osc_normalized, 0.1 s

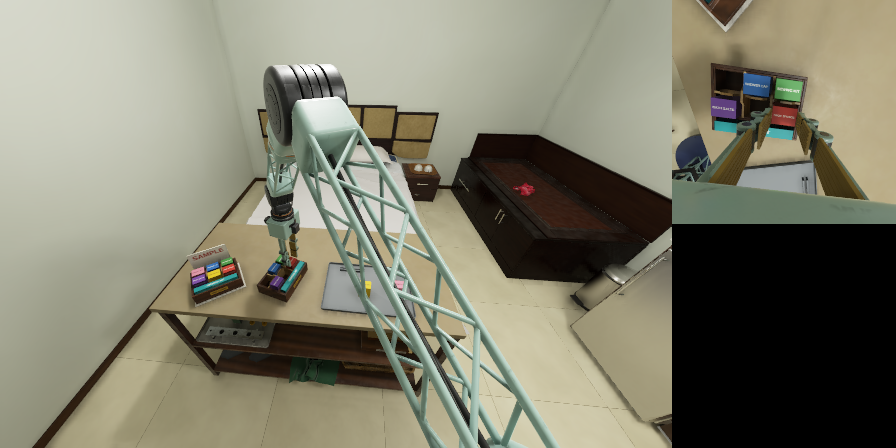R 770 488 907, 0 0 -100, 96 -28 0, 50. Camera 67 218 1665, 79 7 -62, 8 -100 0

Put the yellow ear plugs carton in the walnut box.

[-0.033, -0.113, 0.062, 0.001, -0.003, 0.021, 0.46]
